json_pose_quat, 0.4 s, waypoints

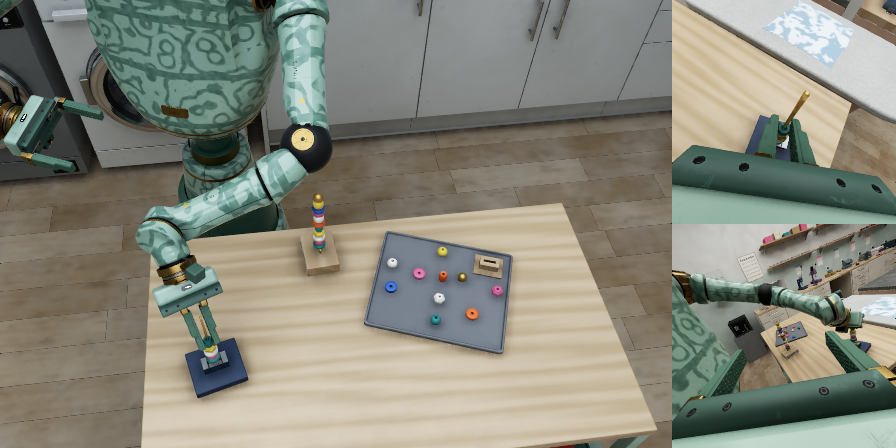R 344 -83 318, 2 100 -7, 99 -3 -14, 110. L 589 219 126, 55 48 -68, 66 -75 0, 16. Base. Camera 1075 565 1204, -59 -14 -80, -23 97 0
{"right": {"position": [0.344, -0.083, 0.318], "rotation": [0.509, -0.558, -0.474, -0.454], "gripper": 0.110}, "left": {"position": [0.589, 0.219, 0.126], "rotation": [0.141, -0.857, -0.326, -0.373], "gripper": 0.016}, "base": [0.000, 0.000, 0.000]}

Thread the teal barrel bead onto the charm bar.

{"right": {"position": [0.344, -0.083, 0.317]}, "left": {"position": [0.588, 0.218, 0.124], "rotation": [0.138, -0.859, -0.327, -0.368], "gripper": 0.040}}
